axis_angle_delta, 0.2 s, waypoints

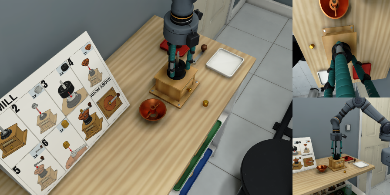R 543 235 118, -1 -1 -100, 80 60 -1, 57. Camera 220 864 864, 35 -49 -80, -82 -58 -1

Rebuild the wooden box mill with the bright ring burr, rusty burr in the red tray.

position: 0.1 0.1 0.0; rotation: 0.00 0.00 -1.00 2.0; gripper: 4.8
